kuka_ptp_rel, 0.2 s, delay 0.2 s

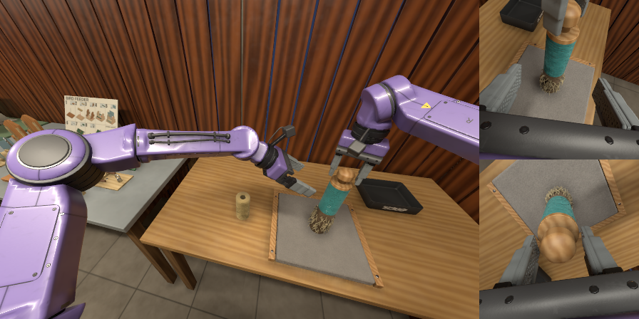R joints 136 45 62 89 80 120 -155, 508 -247 311, 0 0 -100, 45 89 0, 56. L joints 124 22 67 95 -13 -34 144, 494 -132 298, 8 -84 -54, -99 -10 0, 94. Torso joints 614. Base. Camera 136 7 624, 79 11 -61, 13 -99 0

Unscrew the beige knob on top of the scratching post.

R: PTP_REL {A1 -0.48, A2 0.11, A3 0.69, A4 0.00, A5 -0.56, A6 0.40, A7 16.43}
L: PTP_REL {A1 0.02, A2 0.06, A3 0.00, A4 0.06, A5 0.00, A6 0.01, A7 -0.01}
